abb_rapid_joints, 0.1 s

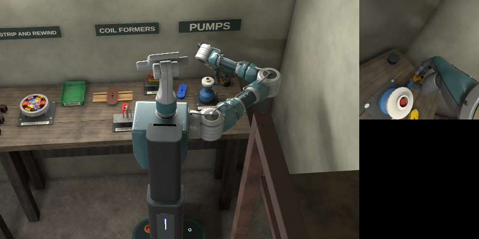R joints 92 49 -93 106 60 -110 121, 542 -248 138, 0 -1 -100, 36 -93 0, 18, tips 15 30 124, 24 64 125, 7 62 125, -10 43 56, -22 42 50. Torso joints 654. Base. Camera -1061 -72 1545, 69 1 -73, 3 -100 1
MoveAbsJ [92.1,49.2,-92.8,106.1,59.6,-109.7,120.5], vmax, fine, tool0;
g_MoveTo 18.1;
Set_thumb [14.7,29.8,124.1];
Set_index [23.5,63.6,124.7];
Set_middle [6.5,62.1,125.1];
Set_ring [-10.5,42.9,55.8];
Set_little [-22.2,42.1,50.5];
Set_torso [654.0];
Set_base [0.0,0.0,0.0];

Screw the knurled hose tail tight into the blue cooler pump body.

MoveAbsJ [94.8,49.1,-95.7,106.1,61.2,-108.2,120.7], vmax, fine, tool0;
g_MoveTo 18.8;
Set_thumb [14.6,28.7,124.1];
Set_index [24.1,64.6,124.7];
Set_middle [6.5,63.1,125.1];
Set_ring [-10.3,42.3,56.1];
Set_little [-21.5,41.2,50.8];
Set_torso [651.2];
